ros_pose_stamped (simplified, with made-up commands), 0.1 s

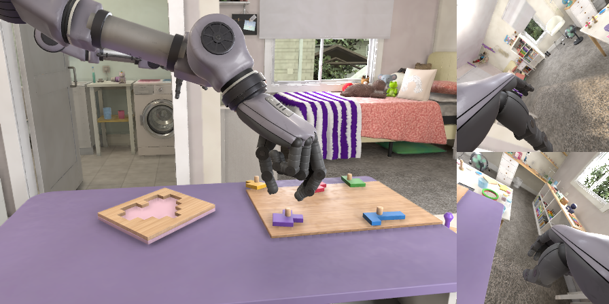R 468 -607 222, 0 -1 -100, 77 -64 0, 26, tips 15 27 124, 22 67 125, 5 67 125, -11 40 67, -27 38 59. L 548 340 263, 23 26 -94, -96 -12 -26, 96, tips 15 12 123, 26 -105 124, 5 -106 125, -16 -106 122, -40 -102 103. Base. Camera 229 -1048 413, 31 91 -27, 95 -32 -1
right_pose: {position: {x: 0.4681, y: -0.6073, z: 0.2216}, orientation: {x: 0.906, y: 0.424, z: -0.002, w: 0.002}}
right_gripper: {position: 0.0259}
right_thumb: {thumb_x: 0.0152, thumb_y: 0.0265, thumb_z: 0.1245}
right_index: {index_x: 0.0223, index_y: 0.0674, index_z: 0.1254}
right_middle: {middle_x: 0.0050, middle_y: 0.0674, middle_z: 0.1254}
right_ring: {ring_x: -0.0113, ring_y: 0.0401, ring_z: 0.0665}
right_little: {little_x: -0.0270, little_y: 0.0376, little_z: 0.0595}
left_pose: {position: {x: 0.5480, y: 0.3404, z: 0.2626}, orientation: {x: -0.747, y: 0.641, z: 0.000, w: 0.177}}
left_gripper: {position: 0.0960}
left_thumb: {thumb_x: 0.0150, thumb_y: 0.0120, thumb_z: 0.1231}
left_index: {index_x: 0.0259, index_y: -0.1054, index_z: 0.1244}
left_middle: {middle_x: 0.0050, middle_y: -0.1062, middle_z: 0.1253}
left_ring: {ring_x: -0.0161, ring_y: -0.1063, ring_z: 0.1217}
left_little: {little_x: -0.0397, little_y: -0.1020, little_z: 0.1032}
base: {forward: 0.0000, left: 0.0000, turn_left: 0.000}

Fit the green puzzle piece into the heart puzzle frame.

right_pose: {position: {x: 0.4687, y: -0.6066, z: 0.2215}, orientation: {x: 0.906, y: 0.424, z: -0.001, w: 0.002}}
right_gripper: {position: 0.0256}
right_thumb: {thumb_x: 0.0153, thumb_y: 0.0264, thumb_z: 0.1245}
right_index: {index_x: 0.0222, index_y: 0.0676, index_z: 0.1257}
right_middle: {middle_x: 0.0050, middle_y: 0.0668, middle_z: 0.1254}
right_ring: {ring_x: -0.0113, ring_y: 0.0397, ring_z: 0.0663}
right_little: {little_x: -0.0271, little_y: 0.0377, little_z: 0.0593}
left_pose: {position: {x: 0.5488, y: 0.3410, z: 0.2628}, orientation: {x: -0.747, y: 0.641, z: 0.001, w: 0.178}}
base: {forward: 0.0313, left: -0.0040, turn_left: 0.113}
